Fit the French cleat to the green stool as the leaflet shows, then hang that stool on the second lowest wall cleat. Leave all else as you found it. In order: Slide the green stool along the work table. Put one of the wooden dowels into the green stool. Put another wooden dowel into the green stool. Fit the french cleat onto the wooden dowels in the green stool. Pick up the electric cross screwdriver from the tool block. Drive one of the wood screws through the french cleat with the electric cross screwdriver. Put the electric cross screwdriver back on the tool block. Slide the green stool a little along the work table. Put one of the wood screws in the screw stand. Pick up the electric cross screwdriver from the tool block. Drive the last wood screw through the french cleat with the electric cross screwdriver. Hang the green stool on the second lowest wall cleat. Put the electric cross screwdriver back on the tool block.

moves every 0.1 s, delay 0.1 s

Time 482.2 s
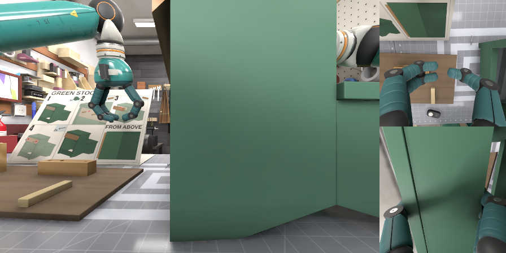C500 R533462331400500507500600500094t500441649i512548645m488558649e595490256 L458499355502598519600500491016t500517629i512484630m488484631e400470309 E525500

R523496492t500534501i500475500m500477504 L522513512495501500500e522503513
R523496492 L522514513495501500500e523501512
R521496493 L521514513495500501500
R519497494 L521513513495500500500
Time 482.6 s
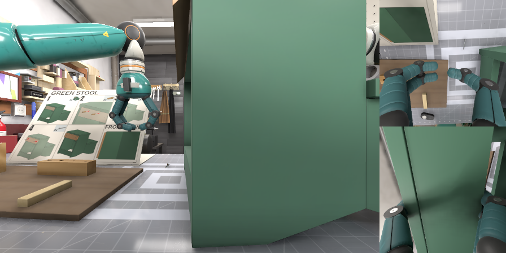C500 R539463328400500507500600500095t500442649i512549646m488560649e598490254 L467506360502599511600499490016t500517629i512484630m488484631e410471315 E525500

R515498496 L522514513496501500500
R511499498 L523513513497501501500
L524513513497500501500
R507499499 L523513514497500501500
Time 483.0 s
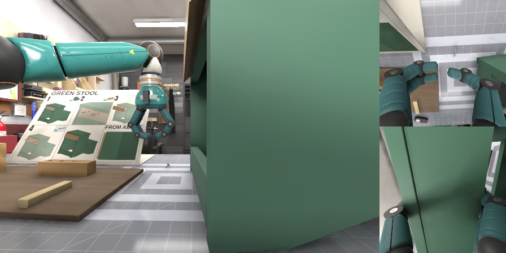C500 R542463327400500507500600500095t500442649i512549646m488559649e598490253 L476512367501600504599500489016t500517629i512484630m488484631e423475319 E525500

L518514511497501501500
L513513508498501500500
L508513504
L503512501
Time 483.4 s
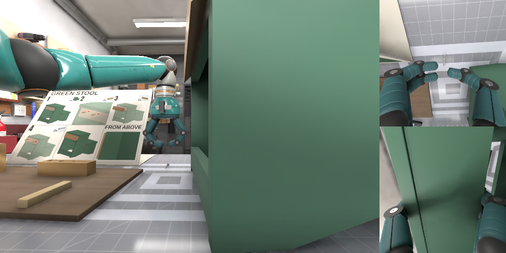C500 R542463327400500507500600500095t500442649i512549646m488559649e598490253 L483518371500600500599500489016t500517629i512484630m488484631e431477321 E525500

L501507499
hold
hold
L501500500
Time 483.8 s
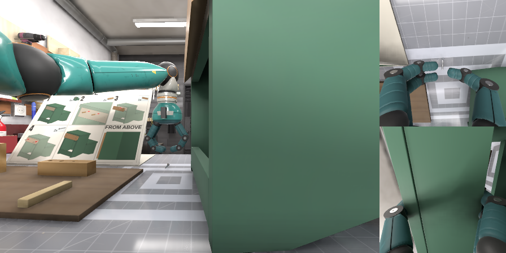C500 R542463327400500507500600500095t500442649i512549646m488559649e598490253 L483521371501600500599500489016t500517629i512484630m488484631e431478321 E525500

hold
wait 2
L501505499500499501500
L501511499
L501514499
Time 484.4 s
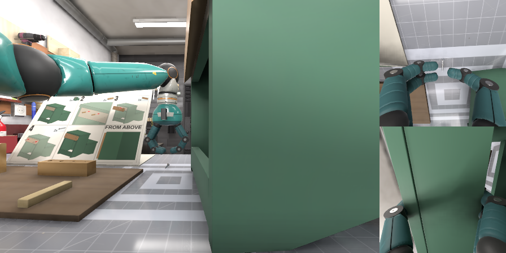C500 R542463327400500507500600500095t500442649i512549646m488559649e598490253 L483522371500600500599500489016t500517629i512484630m488484631e431478321 E525500

L500514499500499500500
L500512499
L501510499
L501508499
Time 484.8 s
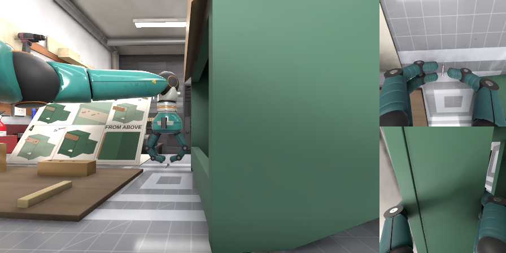C500 R542463327400500507500600500095t500442649i512549646m488559649e598490253 L483529371500600500600500490016t500517629i512484630m488484631e430482321 E525500

L501506500
hold
hold
L501500499
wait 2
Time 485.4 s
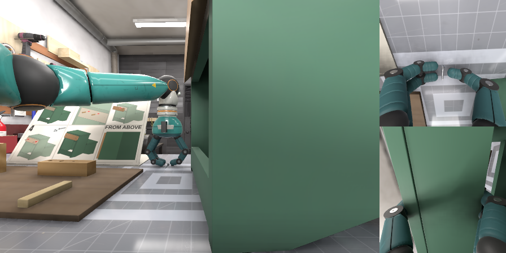C500 R542463327400500507500600500095t500442649i512549646m488559649e598490253 L483531371500600500600500490016t500517629i512484630m488484631e430483321 E525500

hold
L501501500
hold
L501502499
hold
L500501500
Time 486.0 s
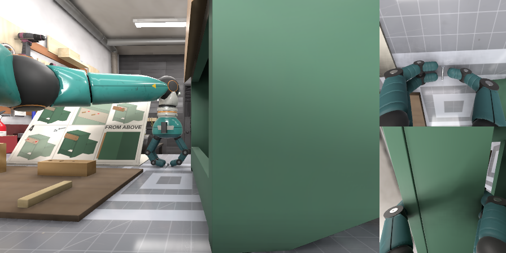C500 R542463327400500507500600500095t500442649i512549646m488559649e598490253 L483531371500600500600500490016t500517629i512484630m488484631e430483321 E525500

L501501500
L501502499
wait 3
Lt500495500i500505500m500505500
hold
hold
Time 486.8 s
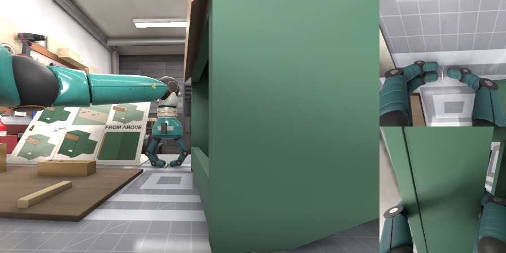C500 R542463327400500507500600500095t500442649i512548646m488559649e598490253 L483531371500600500600500490010t500513629i512487630m488487630e430483321 E525500

L501501500t500497500i500504500m500504500
Lt500497501i500504501m500504501
Li500504501m500504501
Lt500497500i500504500m500504500
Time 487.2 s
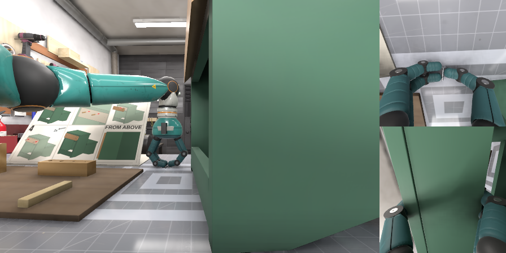C500 R542463327400500507500600500095t500442649i512549646m488559649e598490253 L483531371500600500600500490002t500510629i512491631m488491631e430483321 E525500

Lt500496500i500505500m500505500
Lt500499499i500501499m500501499
Lt500498498i500501499m500501499
hold
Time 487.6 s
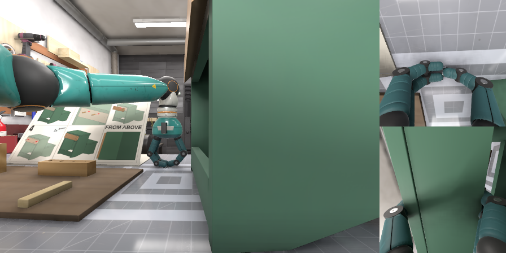C500 R542463327400500507500600500095t500442649i512548646m488559649e598490253 L483531371500600500600500490000t500509629i512492630m488493630e430483321 E525500

L501501499t500497498i500503499m500503499
hold
hold
hold
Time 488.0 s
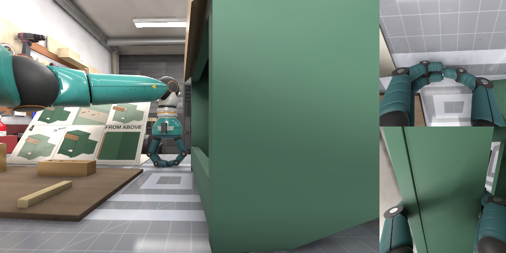C500 R542463327400500507500600500095t500442649i512549646m488559649e598490253 L483531371500600500600500490000t500509629i512493630m488493630e430483321 E525500

hold
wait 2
L501498499
L501494499
L501491500t500498499i500502499m500501499
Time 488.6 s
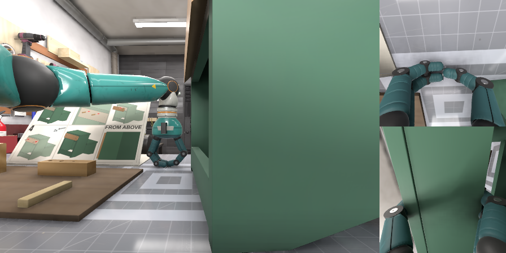C500 R542463327400500507500600500095t500442649i512549646m488559649e598490253 L483531371500600500600500490000t500509629i512493631m488494630e430482321 E525500

L501490500
L501490500
L501490500
L501490500
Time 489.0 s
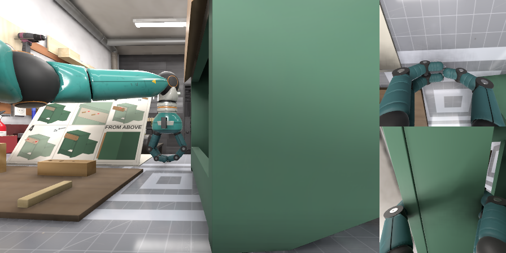C500 R542463327400500507500600500095t500442649i512549646m488559649e599490253 L483527371500600500600500490000t500509629i512493631m488494630e431480321 E525500

L500491499
L500491499
L501491500
hold
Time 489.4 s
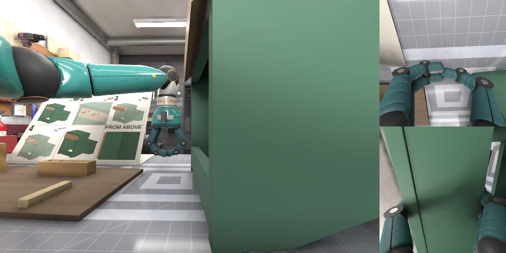C500 R542463327400500507500600500095t500442649i512549646m488559649e598490253 L483523371500600500600500490000t500509629i512493631m488494630e431478321 E525500

hold
L501500499
hold
hold
L499492500
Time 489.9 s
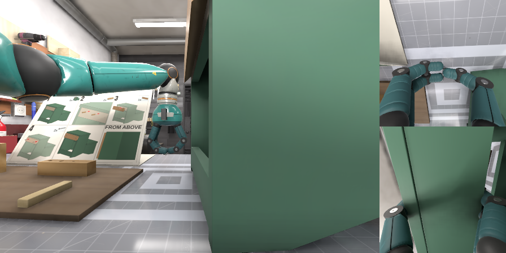C500 R542463327400500507500600500095t500442649i512549646m488559649e598490253 L483522371500600500600500490000t500509629i512493631m488494630e431478321 E525500

L498483500
L498480500
L498481499
L495486496502503494500e480489496
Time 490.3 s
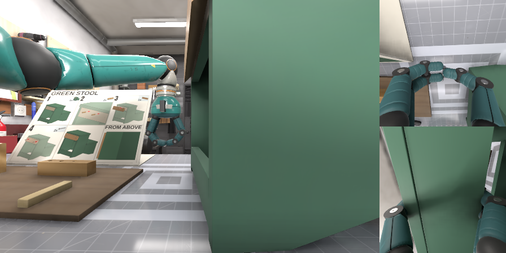C500 R542463327400500507500600500095t500442649i512549646m488559649e598490253 L482514371500600500600500490000t500509629i512493631m488494630e431475321 E525500

L493490493505507488500
L490492492507508486500
L490493492507508485500i500503498
L490494492507508485500
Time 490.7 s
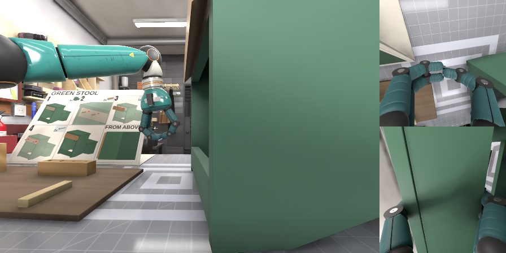C500 R542463327400500507500600500095t500442649i512549646m488559649e599490253 L479511369517598508597485480000t500509629i512493631m488494630e418473318 E525500

L489495493507508485500
L489496493507507485500e462507480
L489497493508507485500
L489498494509507485500
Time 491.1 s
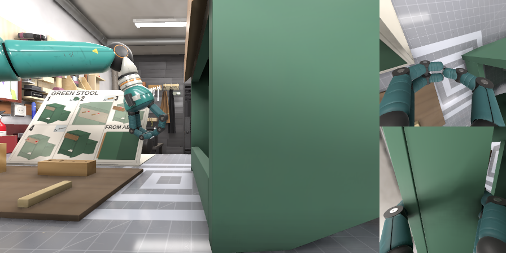C500 R542463327400500507500600500095t500442649i512548646m488559649e599490253 L474508366543589517587465464000t500509629i512493630m488493630e396476308 E525500

L489498495509506486500
L490500496510506487500
L490501496511506487500
L491502497512505487500
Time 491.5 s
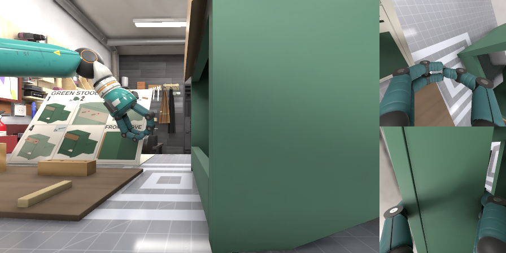C500 R542463327400500507500600500095t500442649i512549646m488559649e599490253 L470508364559577524576457452000t500509629i512493630m488493630e386475299 E525500

L491502498513504488500
Re501501499 L492502499514504489500e484487477
L492502500515504490500e488487480
L492502500515503492500
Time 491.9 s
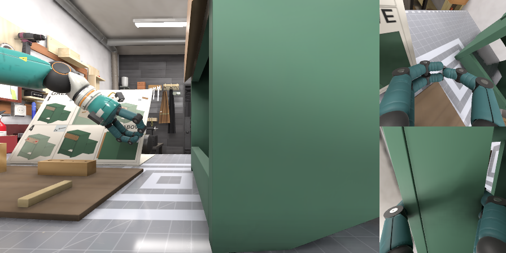C500 R542463327400500507500600500095t500442649i512548646m488559649e599490253 L466508364573560533564456437000t500509629i512493630m488493630e377470288 E525500

L492501499514502494500
L491502498513501495500
Re502500499 L489500497513500496500e488514484
L489499495512500497500e487523483
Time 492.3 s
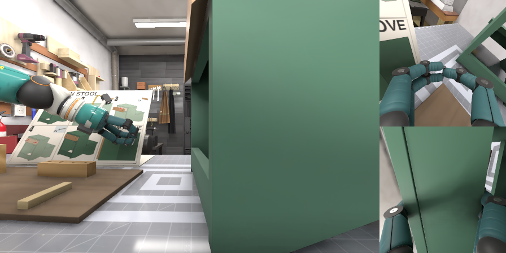C500 R542463327400500507500600500095t500442649i512549646m488560649e598490253 L462509363579544543559467426000t500509629i512493630m488493630e371471280 E525500

L484498492514500498500
L478495487517500498500
L472494483517499499500
L469493479515498500500
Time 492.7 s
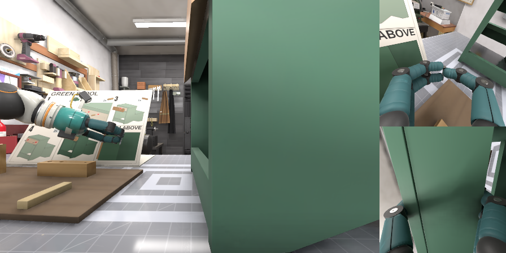C500 R542463327400500507500600500095t500442649i512549646m488560649e598490253 L453508358580530552558483420000t500509629i512493630m488493630e363485266 E525500

L469495477514497500500
L469497477513496500500
L474502480511496500500
L483508485509496500500
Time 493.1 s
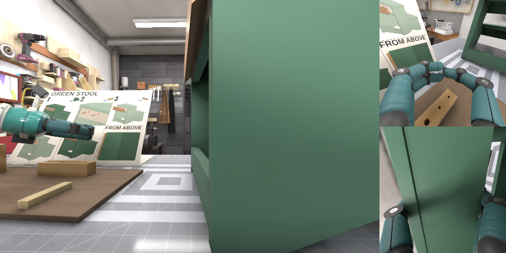C500 R542463327400500508500600500095t500442649i512549646m488560649e598490253 L439507349577520561562499422000t500509629i512493630m488493630e359499247 E525500

L490510490507496500500
L493508493505497501500
L495505495504498501500
L497503497
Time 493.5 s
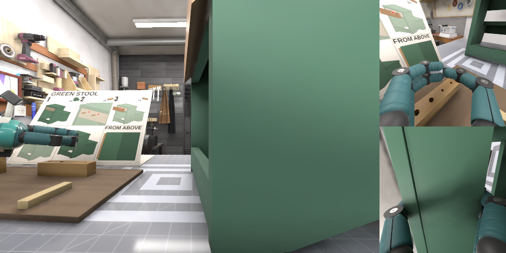C500 R542463327400500507500600500095t500442649i512549646m488560649e598490253 L435510346574515566566506425000t500509629i512493630m488493630e361507239 E525500

hold
hold
L501500500
hold
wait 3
